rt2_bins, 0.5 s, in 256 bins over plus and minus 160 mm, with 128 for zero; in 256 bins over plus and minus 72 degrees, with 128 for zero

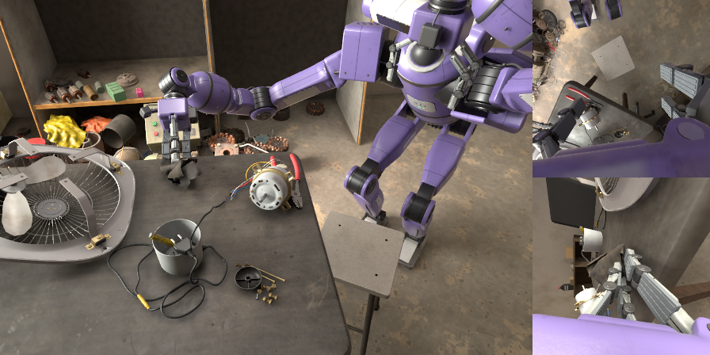R 758 -402 751, 64 65 -40, -28 -29 -91, 1. L 479 92 1006, 0 0 -100, 0 100 0, 128. Camera 1259 302 1433, -58 -46 -67, -62 78 0

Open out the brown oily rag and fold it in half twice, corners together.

0 123 123 128 128 128 128 244 128 128 128 128 128 128 0
